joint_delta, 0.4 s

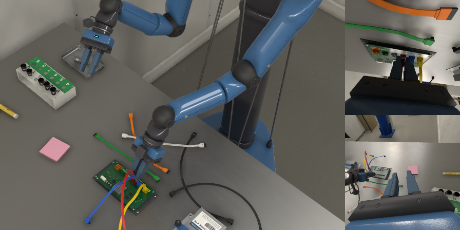R joints 23 5 130 27 -85 157, 553 -311 270, 81 14 -57, 17 -98 0, 25. L joints -25 29 62 -9 -59 18, 676 -33 46, 54 -10 -83, 18 98 0, 13. Torso joints 747. Camera 1510 569 1589, -55 -32 -77, -54 84 4

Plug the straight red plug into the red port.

R500501498500501500500 L502499480502526503487
